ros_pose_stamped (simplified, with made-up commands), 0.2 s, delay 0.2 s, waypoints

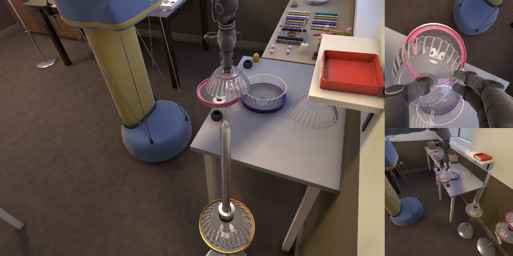R 690 -146 924, -7 14 -99, -44 88 16, 32, tips 0 -36 176, 15 18 178, -15 19 178. Base. Camera 1082 -972 1500, -42 56 -71, 85 51 -10
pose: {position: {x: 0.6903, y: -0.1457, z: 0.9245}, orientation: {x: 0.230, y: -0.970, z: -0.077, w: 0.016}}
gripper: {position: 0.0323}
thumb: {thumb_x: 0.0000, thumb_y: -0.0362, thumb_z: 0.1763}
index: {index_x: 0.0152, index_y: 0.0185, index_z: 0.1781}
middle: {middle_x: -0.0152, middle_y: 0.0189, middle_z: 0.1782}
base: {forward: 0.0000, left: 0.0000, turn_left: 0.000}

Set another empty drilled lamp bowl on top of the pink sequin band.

pose: {position: {x: 0.6585, y: -0.1410, z: 0.9181}, orientation: {x: 0.231, y: -0.973, z: -0.012, w: -0.001}}
gripper: {position: 0.0170}
thumb: {thumb_x: 0.0000, thumb_y: -0.0314, thumb_z: 0.1757}
index: {index_x: 0.0152, index_y: 0.0138, index_z: 0.1758}
middle: {middle_x: -0.0152, middle_y: 0.0142, middle_z: 0.1763}
